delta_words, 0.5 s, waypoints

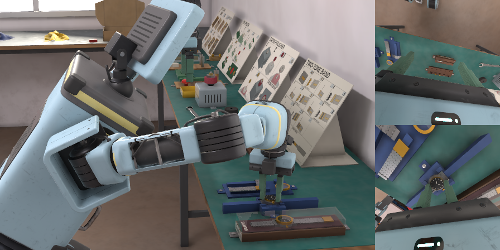R 219 649 1367, 0 100 0, 93 0 -38, 31. L -3 406 1746, 0 100 0, -13 0 99, 110. Base. Camera 693, 0 31 95, 100 0 0

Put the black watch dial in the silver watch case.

R down 1 open 19
